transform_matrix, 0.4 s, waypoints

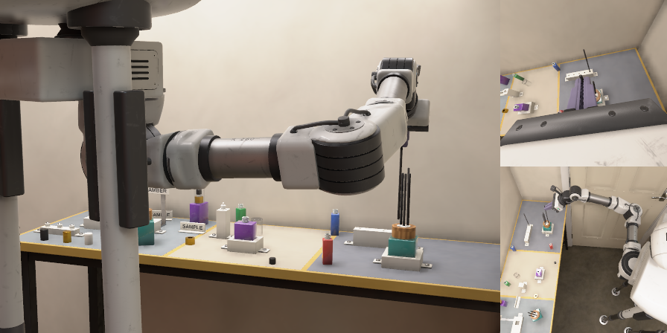R 838 -144 274, 72 35 -60, 44 -90 -1, 3. Base. Camera -406 -859 422, 73 67 -14, 68 -74 0
matrix: 0.540 0.438 0.718 0.838 0.258 -0.899 0.354 -0.144 0.801 -0.006 -0.599 0.274; gripper: 0.003
base: 0.000 0.000 0.000

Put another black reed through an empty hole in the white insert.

matrix: 0.540 0.438 0.719 0.855 0.258 -0.899 0.354 -0.154 0.801 -0.006 -0.599 0.265; gripper: 0.000
